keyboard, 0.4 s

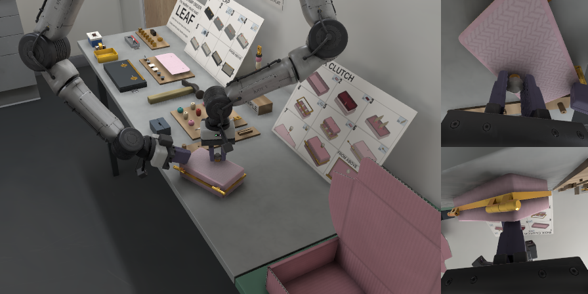R -98 799 1055, 87 42 24, -27 1 96, 0. L -3 798 1065, 0 100 0, -100 0 -9, 23. Base. Camera 871, 0 59 81, 100 -1 0

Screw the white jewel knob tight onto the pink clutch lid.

L> e28 x6
